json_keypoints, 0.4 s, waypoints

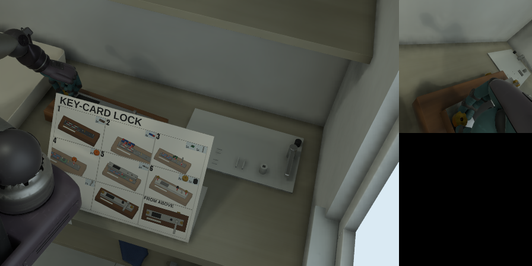R 487 235 889, 0 0 -100, 67 -74 0, 14, tips 12 32 124, 21 62 126, 6 59 125, -10 43 56, -22 42 51. Base. Camera -358 -563 1938, 63 26 -73, 46 -88 9
{"arm": {"points": [487.0, 235.8, 1008.5, 476.1, 248.0, 888.5, 498.7, 223.0, 888.6], "thumb": [12.4, 31.9, 123.8], "index": [21.4, 61.9, 125.7], "middle": [6.2, 59.2, 124.6], "ring": [-10.1, 43.3, 55.8], "little": [-21.9, 42.0, 51.3]}, "base": [0.0, 0.0, 0.000]}

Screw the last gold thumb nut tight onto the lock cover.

{"arm": {"points": [487.3, 236.1, 1008.9, 478.8, 245.5, 888.8, 496.1, 226.1, 888.9], "thumb": [12.5, 30.9, 123.8], "index": [21.4, 62.8, 125.7], "middle": [6.0, 60.0, 124.5], "ring": [-10.4, 42.8, 56.0], "little": [-21.5, 41.9, 51.5]}, "base": [0.0, -0.1, -0.001]}
